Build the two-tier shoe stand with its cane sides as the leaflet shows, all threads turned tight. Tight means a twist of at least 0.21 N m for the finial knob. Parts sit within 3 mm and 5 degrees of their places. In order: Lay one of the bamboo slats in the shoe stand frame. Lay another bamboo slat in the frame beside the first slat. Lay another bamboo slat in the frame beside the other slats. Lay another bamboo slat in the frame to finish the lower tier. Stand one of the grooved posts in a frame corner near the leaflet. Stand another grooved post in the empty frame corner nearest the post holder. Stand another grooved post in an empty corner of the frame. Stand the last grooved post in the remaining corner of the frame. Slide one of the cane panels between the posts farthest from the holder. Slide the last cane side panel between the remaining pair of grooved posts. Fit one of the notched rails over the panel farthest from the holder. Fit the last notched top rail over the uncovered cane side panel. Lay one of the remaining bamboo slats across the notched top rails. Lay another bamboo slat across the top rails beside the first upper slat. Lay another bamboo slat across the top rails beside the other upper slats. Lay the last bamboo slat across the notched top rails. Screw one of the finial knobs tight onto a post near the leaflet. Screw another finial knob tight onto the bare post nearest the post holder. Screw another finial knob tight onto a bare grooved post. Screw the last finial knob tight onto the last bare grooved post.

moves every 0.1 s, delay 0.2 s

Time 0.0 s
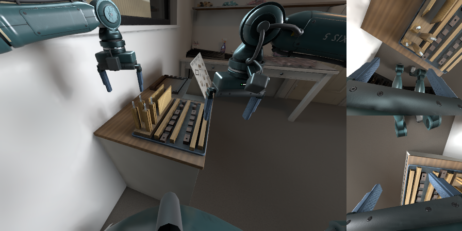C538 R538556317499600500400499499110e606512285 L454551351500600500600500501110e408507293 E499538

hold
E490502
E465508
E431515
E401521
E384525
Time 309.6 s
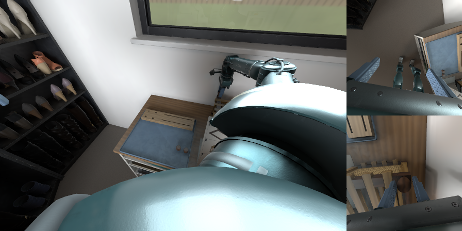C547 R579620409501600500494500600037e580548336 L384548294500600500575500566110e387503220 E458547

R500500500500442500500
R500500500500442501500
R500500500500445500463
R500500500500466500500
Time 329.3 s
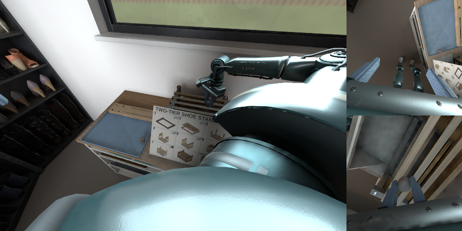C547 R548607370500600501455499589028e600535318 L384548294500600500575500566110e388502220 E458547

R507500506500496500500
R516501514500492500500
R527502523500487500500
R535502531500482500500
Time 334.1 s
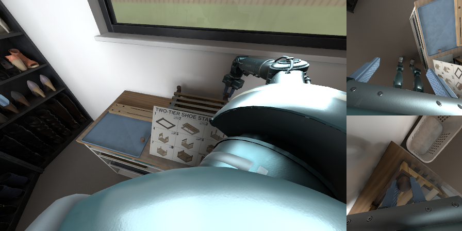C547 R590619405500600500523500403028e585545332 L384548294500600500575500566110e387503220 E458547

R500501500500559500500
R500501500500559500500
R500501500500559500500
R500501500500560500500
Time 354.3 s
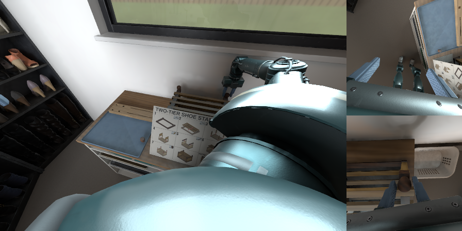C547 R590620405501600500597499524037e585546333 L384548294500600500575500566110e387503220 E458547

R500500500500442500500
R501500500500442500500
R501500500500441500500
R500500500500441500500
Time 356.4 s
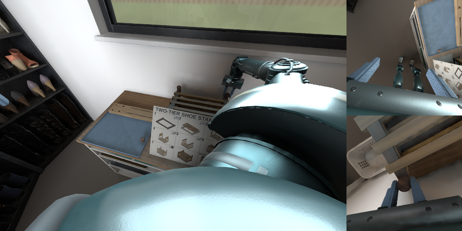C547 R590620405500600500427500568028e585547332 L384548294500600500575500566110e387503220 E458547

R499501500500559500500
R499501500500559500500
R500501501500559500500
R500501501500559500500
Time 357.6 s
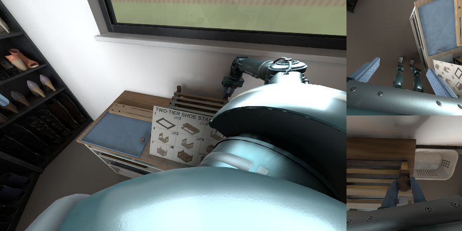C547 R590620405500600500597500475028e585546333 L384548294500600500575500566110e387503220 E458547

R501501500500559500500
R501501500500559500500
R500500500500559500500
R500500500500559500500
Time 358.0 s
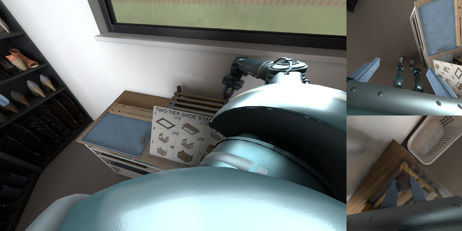C547 R590620405500600500542500409028e585546332 L384548294500600500575500566110e388503220 E458547

R501500500500559500500
R501500500500559500500
R500500500499559500500
R500500500499560500500
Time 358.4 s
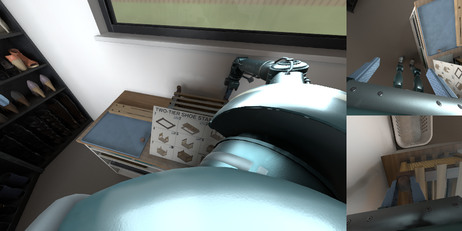C547 R590620405500600501458501409028e585546332 L384548294500600500575500566110e387503220 E458547

R499500501500556500500
R500500500500536500500
R500500499500514500500
hold
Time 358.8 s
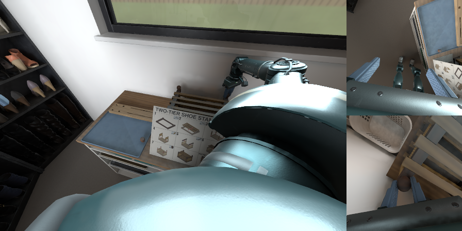C547 R590620405500600500405500468029e585546332 L384548294500600500575500566110e387503219 E458547

hold
R500500500500501500514
hold
hold
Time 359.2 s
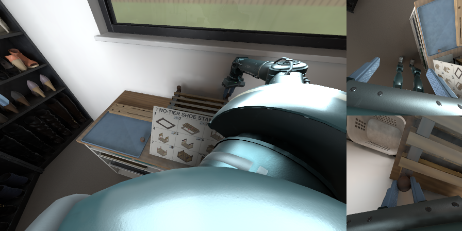C547 R590620405500600500404500472029e585546332 L384548294500600500575500566110e387503219 E458547

hold
R500498500
R500487500
R499474500
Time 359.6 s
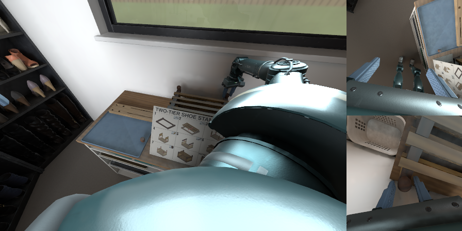C547 R590620405500600500404500473042e585546332 L384548294500600500575500566110e387503219 E458547

R494458499500496500500
R485450497500489500500
R466462493500474500500
R447481489500460500500
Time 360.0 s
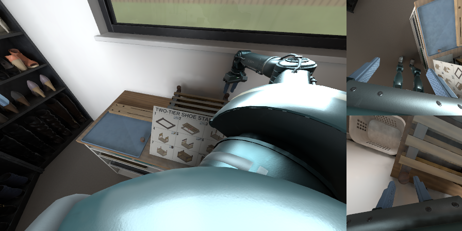C547 R588606405500600500405500469042e589541329 L384548294500600499575500566110e387503220 E458547

R437494487499453500500
R434500487499452500500
R433502487500451501500
R434502486500451501500e485504513
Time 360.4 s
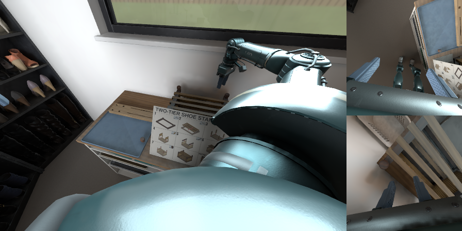C547 R565599400501600500438501421042e589541330 L384548294500600499575500566110e387503220 E458547

R435501486500452500500e480505516
R436501487500452500500e476507517
R436502487499452500500e471509518
R435502487499452500500e467508518
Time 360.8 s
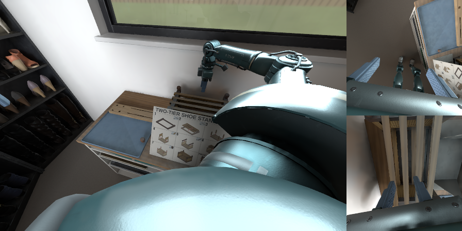C547 R537599395500600501507501400042e580543336 L384548294500600499575500566110e387503220 E458547

R435502487500452500500
R435501487500452501500
R436501487500452501500
R436502487500452500500
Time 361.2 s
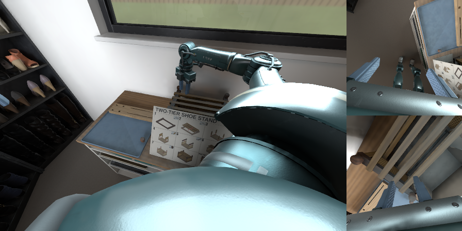C547 R508600389500600500572500430042e564547344 L384548294500600500575500566110e387503220 E458547

R435502487500451500500
R436501486500451500500
R440501480500451500500
R446501472501450501500
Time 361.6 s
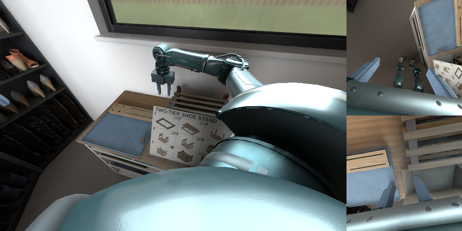C547 R480601384501600499600499497042e542549348 L384548294500600499575500566110e387503219 E458547

R458501458501450501500
R469503446500450501500
R477513444500454500500
R481526450500460500500
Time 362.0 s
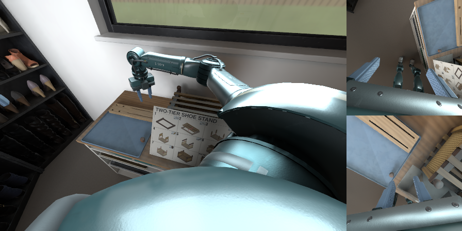C547 R459601369501600500575499566042e530550348 L384548294500600499575500566110e387503219 E458547

R487544467499474500500
R493558484499487500500
R498565493499495500500e494523493
R499565496500497501500e494525491
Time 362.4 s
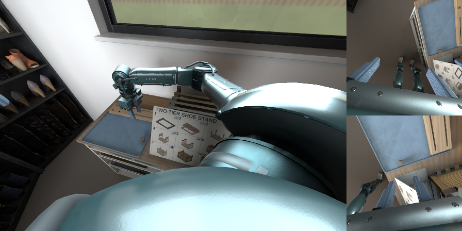C547 R451616351501600500534500594042e525559345 L384548294500600500575500566110e387503220 E458547

R499563497500498501500e492527489
R499558497500498501500
R499544499
R500528500
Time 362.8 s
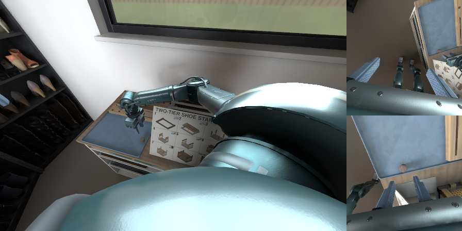C547 R450644349501600500529500596042e521569341 L384548294500600500575500566110e387503220 E458547

R500513500
hold
hold
hold
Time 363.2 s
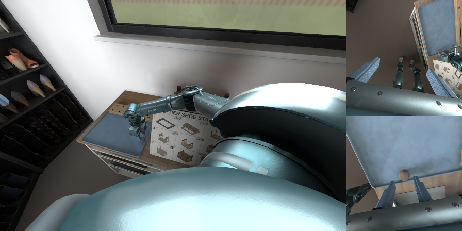C547 R450654349500600500528500596042e520573339 L384548294500600500575500566110e387503220 E458547

R499511501
R499522501
R500526500
R499521501
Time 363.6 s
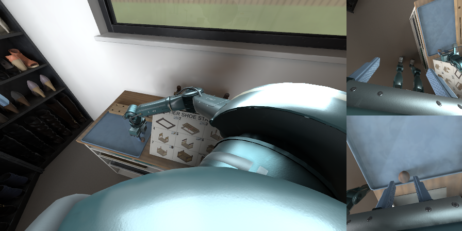C547 R450659349500600500529500596042e518575337 L384548294500600500575500566110e387503220 E458547

R499512501
R500504500
hold
hold
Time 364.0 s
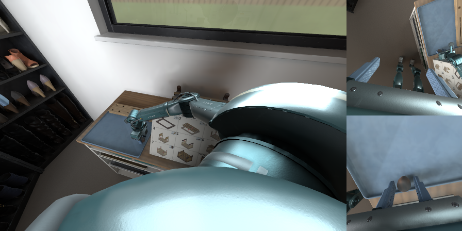C547 R450665349500600500528500596042e516577335 L384548294500600500575500566110e387503220 E458547

hold
R500500500500500500460
R500500500500500500460
R500500500500500500460
R500500500500500500467
hold
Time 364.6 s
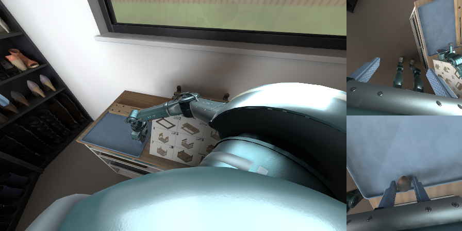C547 R450665349500600500528500596029e516577335 L384548294500600500575500566110e387503220 E458547

hold
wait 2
R500488500
R500473500
R501456501
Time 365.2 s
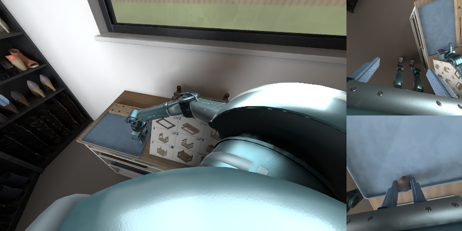C547 R450663349500600500528500596028e517577336 L384548294500600500575500566110e387503219 E458547

R502445500
R503437500500498499500
R505435500
R506434500500497499500
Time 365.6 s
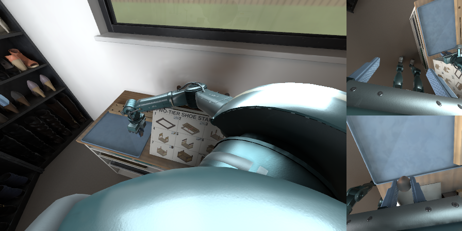C547 R451641349500600501527499596028e523567342 L384548294500600500575500566110e387503219 E458547

R507435500499496500500
R511436500499494500500
R516437501500492499500
R521438501500490499500
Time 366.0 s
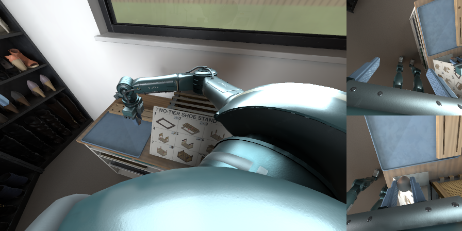C547 R454612349500600500522500598028e529555347 L384548294500600500575500566110e387503220 E458547

R527443500499486499500
R542461501499478499500
R556480502500471499500
R564493502499468500500
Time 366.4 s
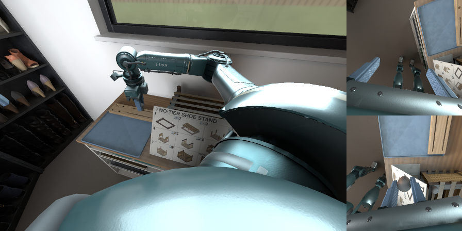C547 R467589350500600501499499600028e541545349 L384548294500600500575500566110e388503220 E458547

R566499501499467500500
R566501501499466499500
R566501501499466499500
R566500501500466499500
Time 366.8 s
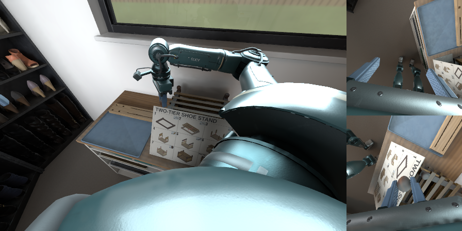C547 R495588350500600501452499588028e569543342 L384548294500600500575500566110e387503219 E458547

R566500501500466499500
R566501501499466500500
R565503501499466500500
R563510502500467499500e539489450
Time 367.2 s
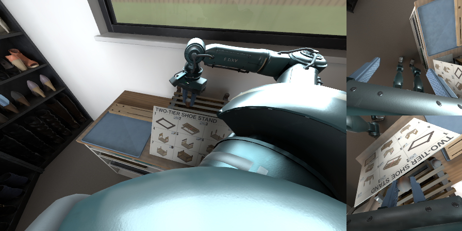C547 R523588350500600500416500554028e594537325 L384548294500600500575500566110e387503220 E458547

R561518502500468499500e530490452
R558526502500469500500e523492456
R556532501500471500500
R552533501501473500500
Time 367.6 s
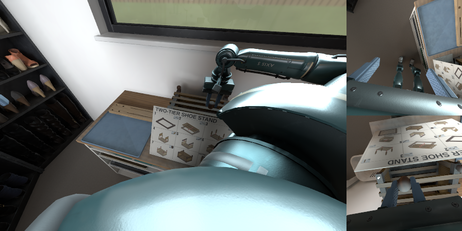C547 R550595351500600500400500508028e608533303 L384548294500600500575500566110e387503220 E458547

R548531501501475499500
R536522501500481499500
R523514501500487499500
R511507501
